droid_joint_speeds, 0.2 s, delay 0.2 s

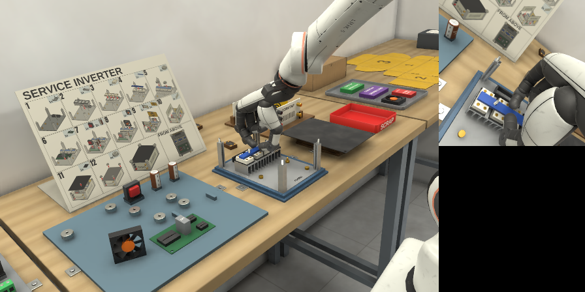R joints 26 6 122 27 23 -52, 577 -184 46, 0 -1 -100, 99 -13 0, 2, tips 24 49 155, 26 80 157, 9 64 89, -15 61 80, -31 59 72. Torso joints 445. Base. Camera 9 607 512, 60 -68 -42, -77 -63 -7

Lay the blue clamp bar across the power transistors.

[0.00, 0.00, 0.00, 0.00, 0.00, 0.00, 0.93, 0.000, -0.023, 0.000, -0.003, 0.029, 0.000, 0.000, -0.005, 0.015, 0.001, -0.006, 0.014, 0.000, -0.004, 0.009, 0.000, 0.000, 0.000, 0.00]
